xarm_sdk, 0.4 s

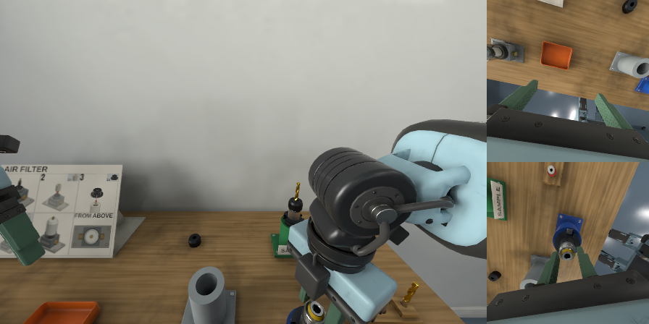R 356 -112 187, 0 0 -100, -90 -44 0, 34. L 370 350 283, -1 -1 -100, 0 -100 1, 110. Head 0 22. Camera 210 0 481, 93 0 -37, 0 -100 0
right.set_servo_cartesian([356.4, -112.4, 187.1, 179.9, 0.0, -63.6])
right.set_gripper_position(259)
left.set_servo_cartesian([370.4, 350.5, 283.2, 179.6, 0.4, 0.1])
left.set_gripper_position(850)
head.move(0.0, 21.5)

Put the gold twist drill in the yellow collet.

right.set_servo_cartesian([374.1, -164.9, 206.3, 179.9, 0.0, -63.6])
right.set_gripper_position(213)
left.set_servo_cartesian([370.6, 350.7, 283.5, 179.6, 0.4, 0.0])
